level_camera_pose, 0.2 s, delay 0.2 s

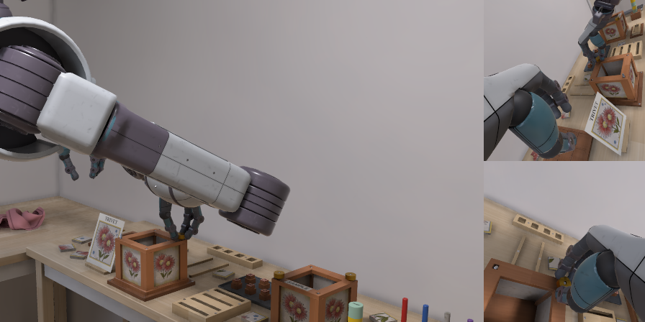R -159 501 1631, 2 100 2, 85 -3 53, 12, tips 21 42 152, 34 73 154, 8 76 154. L -462 381 1822, 17 98 -1, -98 17 7, 36, tips 22 -30 153, 34 -86 155, 9 -86 154. Base. Camera 652, 0 18 98, 100 -2 0
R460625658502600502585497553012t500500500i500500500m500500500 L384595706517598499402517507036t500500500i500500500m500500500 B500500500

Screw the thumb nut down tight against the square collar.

R461625658502600501584498555000t500499500m500501501 L385595705517598499402517507036i500501500
